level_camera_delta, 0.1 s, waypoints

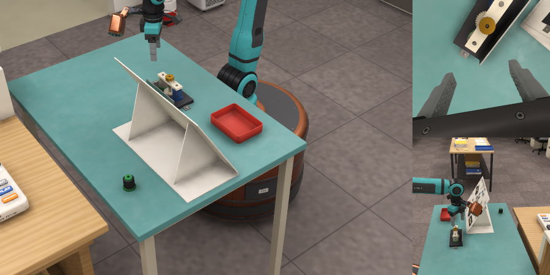R -178 1043 1705, -1 100 0, -7 0 -100, 74. Base. Camera 2012, 0 64 77, 100 1 0

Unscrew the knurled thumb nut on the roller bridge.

R531531477499531499495
